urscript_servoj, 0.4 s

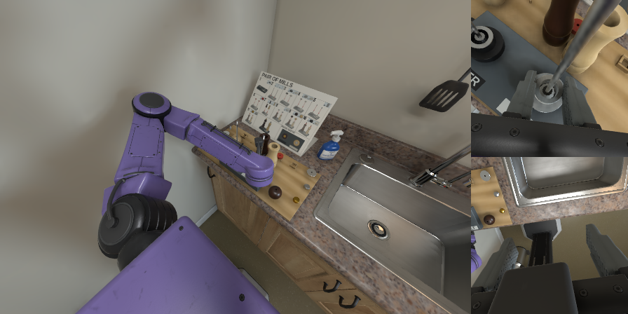R joints 142 0 18 26 59 -160 80, 553 -199 487, 0 0 -100, 0 -100 0, 94. L joints 111 56 56 134 13 103 81, 481 245 92, 61 33 -72, 48 -88 0, 36. Torso joints 804. Base. Head 41 49. Camera 110 51 603, 50 43 -75, 66 -75 0
servoj([2.4802, -0.0033, 0.3094, 0.4472, 1.0271, -2.7985, 1.3880]) # right
rq_move(0) # right
servoj([1.9408, 0.9783, 0.9791, 2.3460, 0.2200, 1.7945, 1.4150]) # left
rq_move(158) # left
set_torso([0.804])
set_base([0.000, 0.000, 0.0000])
set_head([0.7160, 0.8492])

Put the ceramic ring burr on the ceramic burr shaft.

servoj([2.4813, -0.0031, 0.3092, 0.4490, 1.0261, -2.7968, 1.3866]) # right
servoj([1.9111, 0.9681, 0.9638, 2.3350, 0.1926, 1.7784, 1.4440]) # left
rq_move(184) # left
set_base([0.000, 0.000, 0.0001])
